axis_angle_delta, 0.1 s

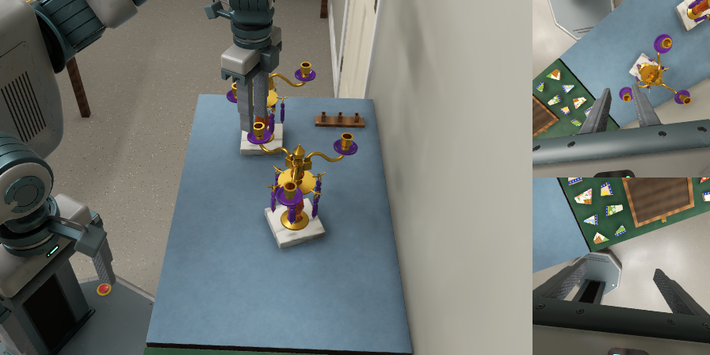R 478 -211 1179, 0 0 -100, 0 -100 0, 128. L 469 276 1167, 1 -1 -100, -1 100 -1, 39. Base. Camera 893 -414 1821, -35 61 -71, 87 50 0

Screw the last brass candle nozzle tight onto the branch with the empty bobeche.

done
